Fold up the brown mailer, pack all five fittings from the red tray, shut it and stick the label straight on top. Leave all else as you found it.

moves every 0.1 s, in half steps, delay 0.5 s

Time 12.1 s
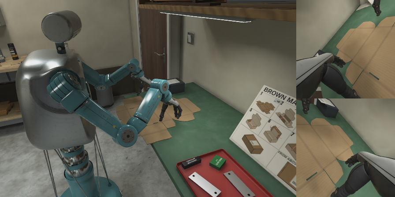C527 R520643478481598496585518549085t515497624i521598625m504597625e466627421 L486644551490599498401490493096t515512623i521394624m505394626e407629571

R517500487540544538500t500504500i500496500e490510491 L436506409487540464500
R515500490540544538500t500499500i500499500m501500500e487512488 L445516422485540471500
R515502490540544538500t500509500i500492500m500497500e483514489 L466532449493522481500
R515502490540544538500t500501500i500499500m500499500e478516487 L484544474502504489500
R514502491543544539500t500509499i500495499m500496499e474520488 L494540489504496494500
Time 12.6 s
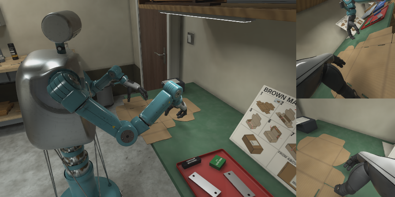C527 R524640477457580542590536525056t515510624i521581625m504582625e466627422 L469642525523597490407525526096t515512623i521394624m505394626e382638569

R512502491540544538500t500498500i500503500m499500500e471522485 L497528499
R511502494538542537500m500501500e468522489 L500522500
R509502495535538531500e468520489 L501522502
R507502497529530525500i500501500e474518488 L500522500
R504502499520522518500e481514494 L500522500
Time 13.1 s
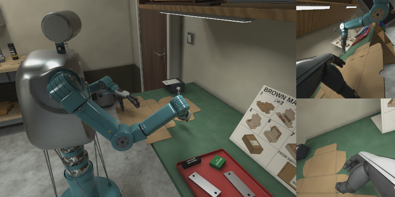C527 R527639477458545579581558509047t515516624i521577625m504579625e462630420 L462649513536592482417540540096t515512623i521394624m505394626e368639568

R502500499511512511500 L500522500
R500500504 L500518500t500501500
R496500523e500500500 L500514500
R494502545e500500500
R490504559e500500506
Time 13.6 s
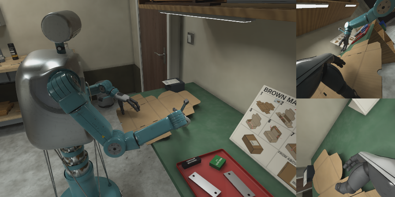C527 R531638476481507598562578506050t515514624i521579625m504580625e454636416 L462655513536592483417540539096t515512623i521394624m505394626e364640566

R489504566e503498507 Lt501500500
R488504569e504498509
R489504566e507496506 L500500500
R490502557e506496511
R491502544e507496508 L500496500
